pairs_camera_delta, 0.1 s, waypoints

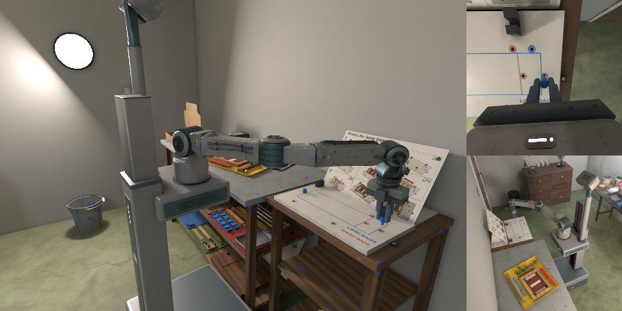R 499 204 863, 8 94 33, 57 23 -79, 16. Base. Camera 522, -1 -96 -29

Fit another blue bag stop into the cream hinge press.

position x=+1 y=+30 z=+9 rotation rx=+0.0 ry=-0.1 rz=+0.0 grip=-16 | base forward=+0 left=+0 turn_left=+0.0
